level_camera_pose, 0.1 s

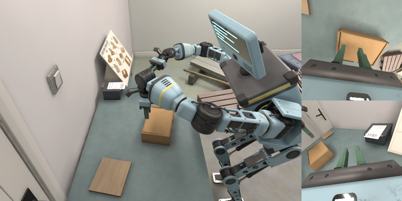R -34 709 1168, -68 30 -67, -67 13 73, 21. L -31 707 776, 2 100 1, 18 -2 98, 36. Base. Camera 864, -1 63 78, 100 2 0
R492677542432530433433513573021 L492677444502600501518498598036 B500500500

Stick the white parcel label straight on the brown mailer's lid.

R484679544427531439451538578021 L492677444501600500518500598036
